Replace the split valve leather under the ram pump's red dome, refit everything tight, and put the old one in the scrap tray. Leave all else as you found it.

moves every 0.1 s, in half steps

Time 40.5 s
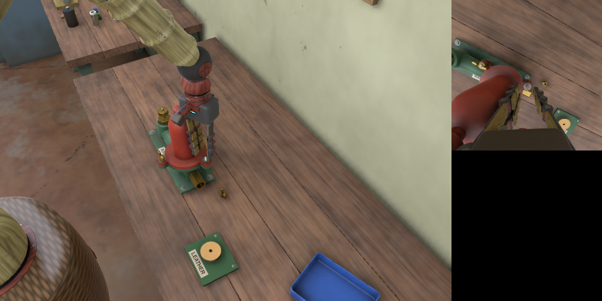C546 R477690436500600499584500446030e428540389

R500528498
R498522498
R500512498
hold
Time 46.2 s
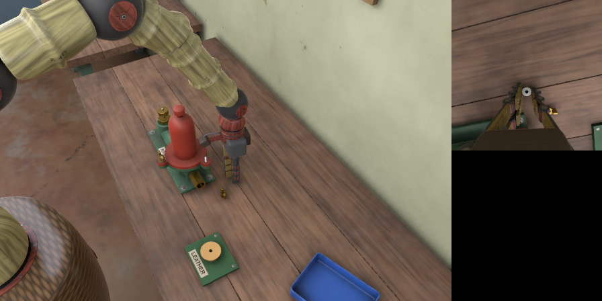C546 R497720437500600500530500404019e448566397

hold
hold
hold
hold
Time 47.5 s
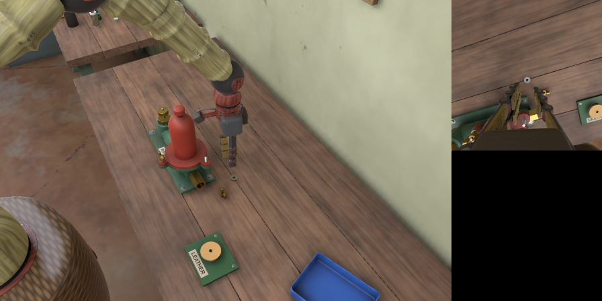C546 R495697437501600500519500402030e440552392

R469396493500544502500
R449422473500550502500
R428450449500556502500
R417474432500560502500
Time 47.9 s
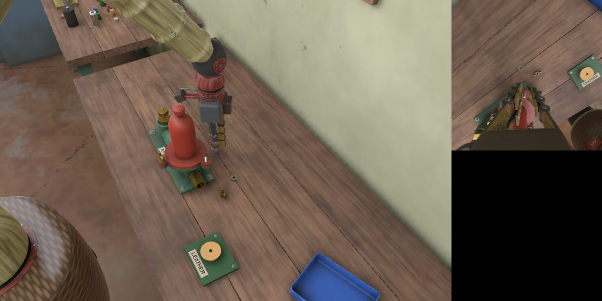C546 R484683431501600500483501402021e429538384

R415482427500560502500
R410488439500562502500
R401490456498562502500
R392492478498560502500
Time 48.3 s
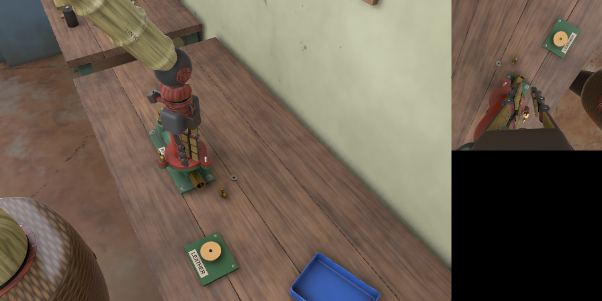C546 R465681420501600500443500418021e418529376

R391494500500558502500
R397498528500554502500
R410504550500548502500
R444510567500540502500
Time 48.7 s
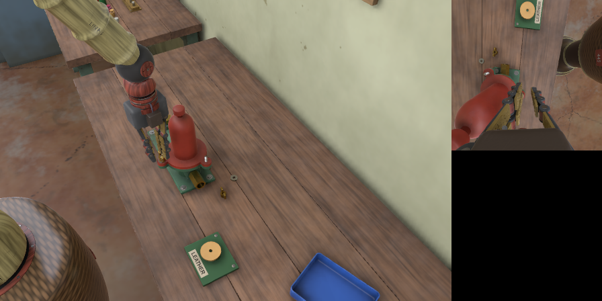C546 R445681426501600500417500444021e408526377

R477514574502530502500
R500516559502520502500
R505516535502510502500
R504508513
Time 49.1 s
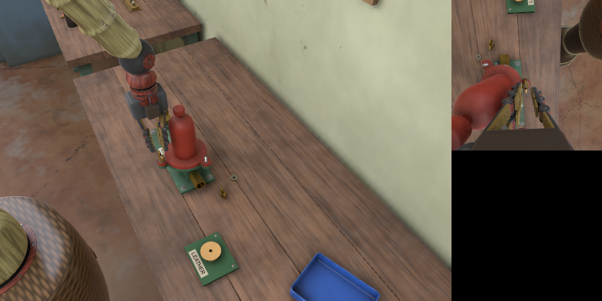C546 R445685437500600499411500454021e409530386

hold
hold
hold
hold
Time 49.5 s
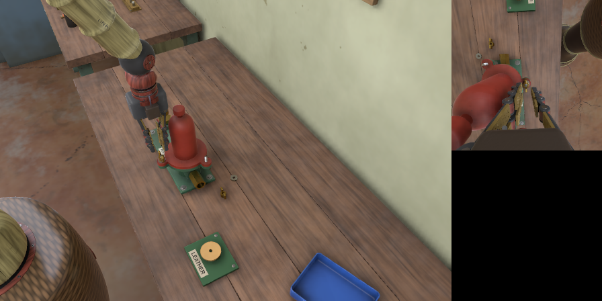C546 R445685437500600500411500454021e409531386

R502500498
hold
R503498496
hold
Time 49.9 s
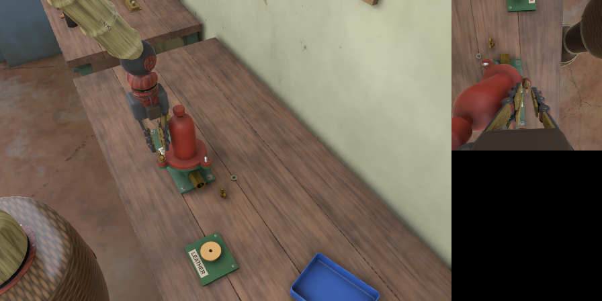C546 R445685437500600500411500454021e409531386

R500496498
hold
R500498498
R501508496
R501520494
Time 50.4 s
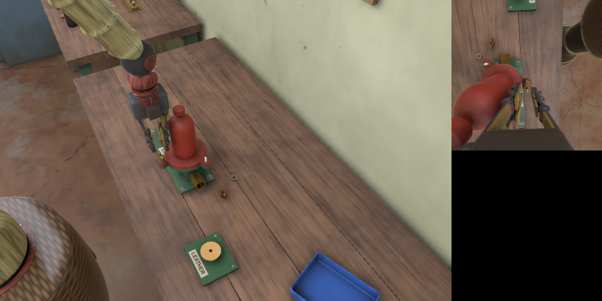C546 R445686437500600500411500454021e409531387

R501530492500502500500
R501532494
R501528496
R500518498500492498500
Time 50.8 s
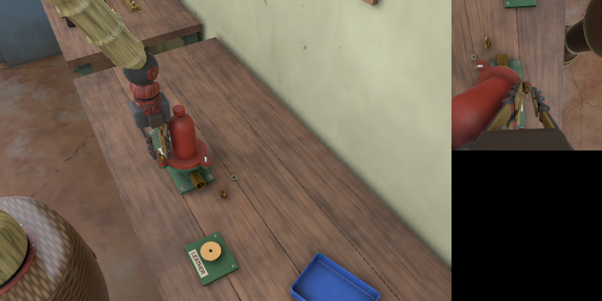C546 R445693437500600500411499455021e412535390

R500506498500458500500
R499500496500422500500
R501496496502400500500
R499496496500394500500
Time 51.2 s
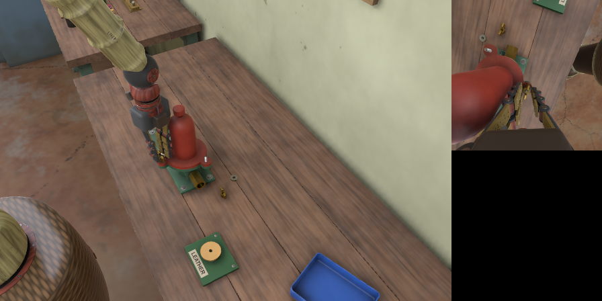C546 R445694437500600500439500420021e412536391

R500496498500394500500
R497498495500394500500
R499498494500394500500
R499498494500394500500
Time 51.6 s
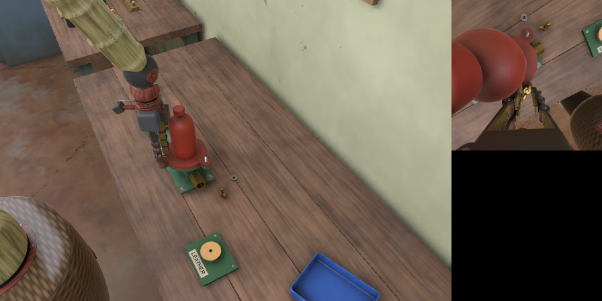C546 R445694437500600500509500400021e412536390

R501498496500396500500
R501498496500396500500
R500496498500394500500
R501496496500394500500
